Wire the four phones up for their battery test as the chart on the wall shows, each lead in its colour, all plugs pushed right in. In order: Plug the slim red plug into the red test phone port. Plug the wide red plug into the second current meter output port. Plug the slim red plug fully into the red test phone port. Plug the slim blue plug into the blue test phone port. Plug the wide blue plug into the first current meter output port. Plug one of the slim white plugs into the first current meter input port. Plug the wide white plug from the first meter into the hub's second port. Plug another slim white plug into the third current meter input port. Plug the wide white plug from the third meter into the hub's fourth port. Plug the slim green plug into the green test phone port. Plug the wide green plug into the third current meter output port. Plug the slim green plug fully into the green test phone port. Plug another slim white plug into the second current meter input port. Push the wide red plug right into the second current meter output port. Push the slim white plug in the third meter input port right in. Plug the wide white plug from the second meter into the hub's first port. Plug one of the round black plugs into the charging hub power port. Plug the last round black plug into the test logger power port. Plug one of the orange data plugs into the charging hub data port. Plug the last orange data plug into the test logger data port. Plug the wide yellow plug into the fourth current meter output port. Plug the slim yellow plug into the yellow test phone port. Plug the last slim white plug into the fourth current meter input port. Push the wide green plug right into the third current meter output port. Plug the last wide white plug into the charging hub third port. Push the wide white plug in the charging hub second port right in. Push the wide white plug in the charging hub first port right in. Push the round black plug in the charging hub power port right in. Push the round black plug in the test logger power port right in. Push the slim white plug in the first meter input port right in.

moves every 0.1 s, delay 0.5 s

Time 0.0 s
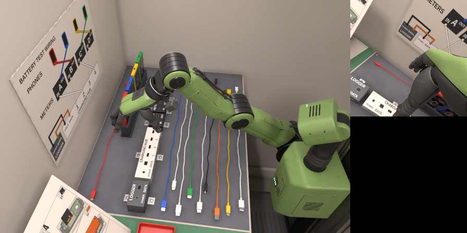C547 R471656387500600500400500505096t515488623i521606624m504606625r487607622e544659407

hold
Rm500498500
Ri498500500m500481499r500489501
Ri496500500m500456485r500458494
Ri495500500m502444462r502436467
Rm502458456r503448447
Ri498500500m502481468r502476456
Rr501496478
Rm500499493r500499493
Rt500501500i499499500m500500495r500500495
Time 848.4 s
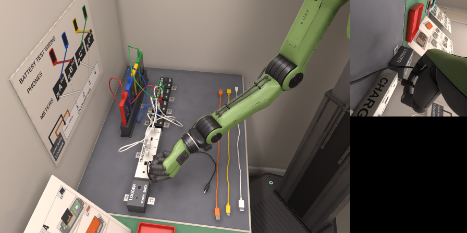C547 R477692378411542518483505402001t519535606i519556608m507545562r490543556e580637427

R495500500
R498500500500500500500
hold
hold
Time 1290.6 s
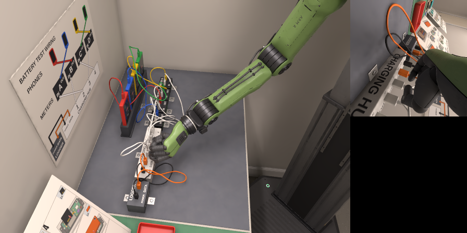C547 R477691396409539512488502401002t518534607i518561608m506543573r490540566e580641449

R493499459500501497500
R492499462500501497500
R495499477
R499500492
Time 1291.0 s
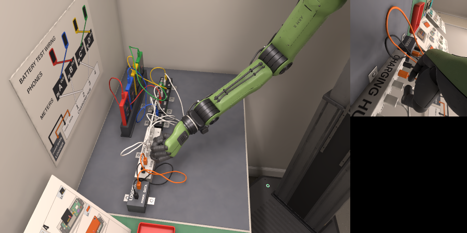C547 R477691395409539511488501401002t518534607i518560608m506543574r490541566e580641449

hold
hold
hold
hold
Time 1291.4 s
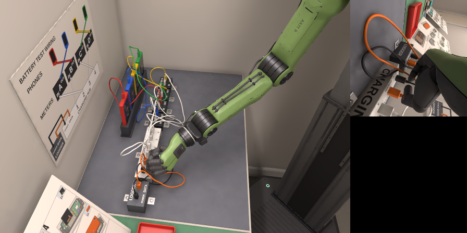C547 R475691381410543513487502401002t518534607i518560608m506543574r490541566e577642436

R497500500
R494500500
R492500500
R492500500500501500500
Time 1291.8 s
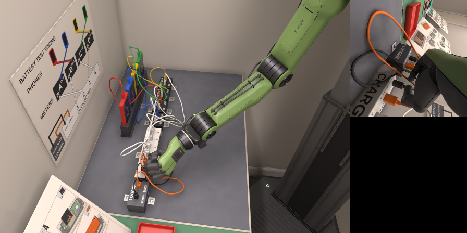C547 R474691379411543513487502401002t518534607i518560608m506543574r490541566e576642434

R494500501
R496500501
hold
R499500500
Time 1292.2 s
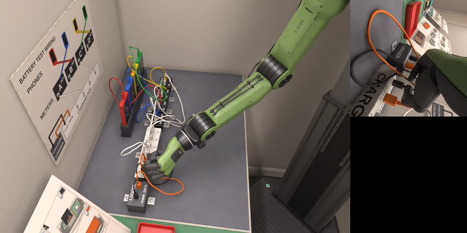C547 R473691379411543513487502401002t518534607i518560608m506543574r490541566e575642434

Rt500500499
hold
Rt500503499i501496500
Rt500504500i501495500
